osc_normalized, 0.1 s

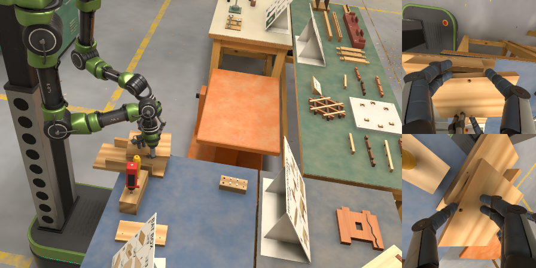R 386 -89 913, -26 25 -93, -65 67 36, 40, tips 0 -29 145, 12 28 146, -12 28 147. L 376 69 902, 1 -9 -100, 100 2 1, 60, tips 0 39 146, 12 -38 146, -12 -38 147. Base. Camera 697 -1357 2108, -5 77 -64, 99 14 9

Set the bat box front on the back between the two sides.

[-0.089, -0.008, -0.032, 0.001, -0.001, -0.047, 0.60, 0.000, 0.006, -0.001, 0.000, 0.000, 0.000, 0.000, 0.000, 0.000, -0.064, -0.007, -0.032, 0.001, -0.001, -0.041, 0.01, 0.000, 0.000, 0.000, 0.000, 0.000, 0.000, 0.000, 0.000, 0.000, 0.000, 0.000, 0.000]
